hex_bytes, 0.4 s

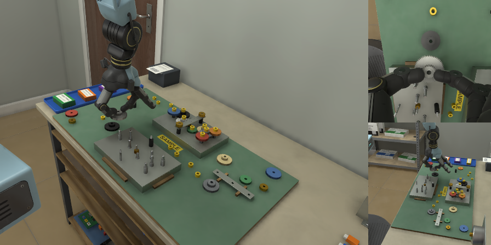R -170 491 802, -8 99 9, 73 0 68, 15, tips 0 -21 158, 30 125 157, 0 17 160, -30 118 163. Camera 596, 5 54 84, 99 -10 0

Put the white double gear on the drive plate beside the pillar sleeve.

40270976480F8047C7FFC800800800800800800800800800800800800
